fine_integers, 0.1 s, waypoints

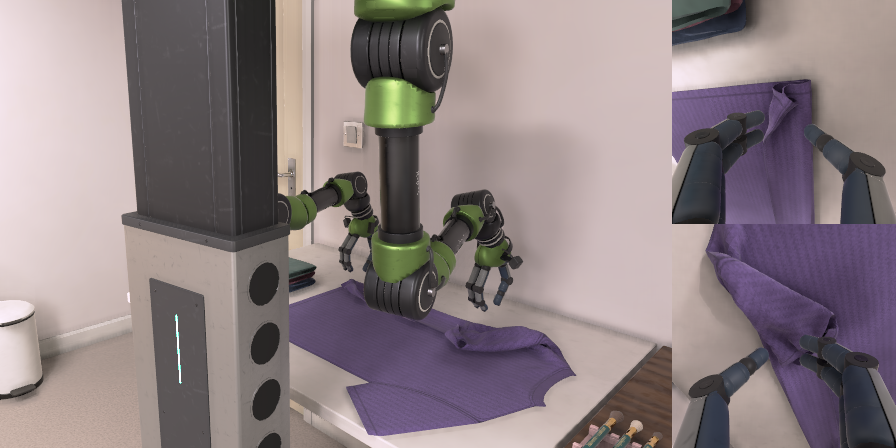R 513 -230 104, -1 0 -100, -91 40 1, 34, tips 0 -26 146, 12 25 147, -12 25 147. L 608 196 75, -21 3 -98, 91 -36 -21, 43, tips 0 31 146, 12 -29 147, -12 -30 147. Base. Camera -679 -652 590, 79 57 -25, 59 -81 1
51306,-22985,10409,17109,-26284,-48,3359,0,-2569,14566,1152,2522,14682,-1152,2478,14695,60777,19594,7518,-24656,-16828,2387,4338,0,3099,14551,1152,-2943,14690,-1151,-2955,14672,0,0,0

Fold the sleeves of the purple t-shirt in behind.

52747,-20710,8909,17392,-26130,-73,3324,0,-2512,14569,1152,2533,14687,-1151,2398,14699,60822,19874,6718,-24508,-16717,2734,4294,0,3096,14551,1152,-2936,14688,-1151,-2900,14669,-3,54,2
